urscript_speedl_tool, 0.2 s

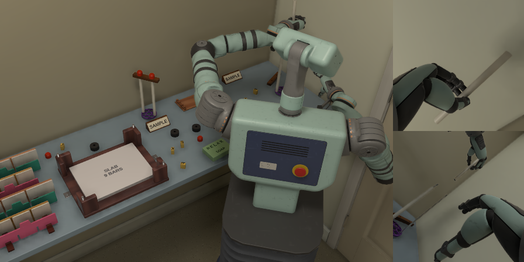R 511 1060 1515, -12 62 78, -19 -78 59, 81, tips 13 -10 103, 18 89 104, 3 90 105. L 404 843 1660, 2 9 100, -100 8 1, 8, tips 12 -27 104, 20 -47 105, 5 -48 105. Base. Camera 1221, 0 66 75, 100 0 0

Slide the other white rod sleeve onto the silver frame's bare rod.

speedl(in_tool([0.000, 0.000, 0.000, 0.00, 0.00, 0.00]), a=5) # right
rq_move(0) # right
set_thumb([0.000, 0.000, 0.000]) # right
set_index([0.000, 0.000, 0.000]) # right
set_middle([0.000, 0.000, 0.000]) # right
speedl(in_tool([0.107, -0.098, 0.037, 0.24, -0.29, 0.28]), a=5) # left
rq_move(255) # left
set_thumb([0.000, 0.000, 0.000]) # left
set_index([0.000, 0.000, 0.000]) # left
set_middle([0.000, 0.000, 0.000]) # left
set_base([0.000, 0.000, 0.00])
